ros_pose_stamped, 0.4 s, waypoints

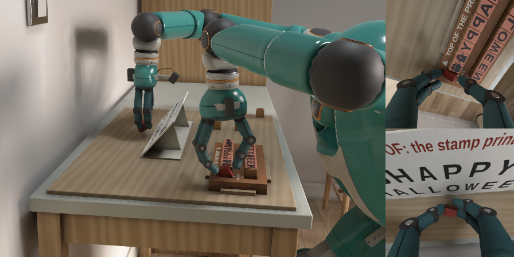R 566 -116 48, 0 0 -100, 19 98 0, 16, tips 0 -17 145, 12 14 146, -12 19 147. L 414 217 59, -7 4 -100, -98 -18 6, 30, tips 0 25 145, 12 -23 147, -12 -23 147. Base. Camera 559 1097 382, -9 -96 -28, -100 8 3
right_pose: {position: {x: 0.5663, y: -0.1161, z: 0.0477}, orientation: {x: -0.098, y: -0.995, z: -0.002, w: 0.002}}
right_gripper: {position: 0.0165}
right_thumb: {thumb_x: 0.0000, thumb_y: -0.0174, thumb_z: 0.1453}
right_index: {index_x: 0.0115, index_y: 0.0136, index_z: 0.1458}
right_middle: {middle_x: -0.0115, middle_y: 0.0188, middle_z: 0.1467}
left_pose: {position: {x: 0.4142, y: 0.2170, z: 0.0587}, orientation: {x: 0.766, y: -0.641, z: -0.038, w: 0.008}}
left_gripper: {position: 0.0305}
left_thumb: {thumb_x: 0.0000, thumb_y: 0.0245, thumb_z: 0.1452}
left_index: {index_x: 0.0115, index_y: -0.0230, index_z: 0.1467}
left_middle: {middle_x: -0.0115, middle_y: -0.0231, middle_z: 0.1467}
base: {forward: 0.0000, left: 0.0000, turn_left: 0.000}

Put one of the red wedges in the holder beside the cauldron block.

right_pose: {position: {x: 0.5663, y: -0.1161, z: 0.0476}, orientation: {x: -0.098, y: -0.995, z: -0.002, w: 0.002}}
right_gripper: {position: 0.0015}
right_thumb: {thumb_x: 0.0000, thumb_y: -0.0154, thumb_z: 0.1445}
right_middle: {middle_x: -0.0115, middle_y: 0.0147, middle_z: 0.1456}
left_pose: {position: {x: 0.4169, y: 0.2174, z: 0.0565}, orientation: {x: 0.752, y: -0.646, z: -0.115, w: 0.065}}
left_gripper: {position: 0.0302}
left_index: {index_x: 0.0115, index_y: -0.0236, index_z: 0.1464}
left_middle: {middle_x: -0.0115, middle_y: -0.0232, middle_z: 0.1466}
base: {forward: 0.0001, left: 0.0000, turn_left: 0.000}
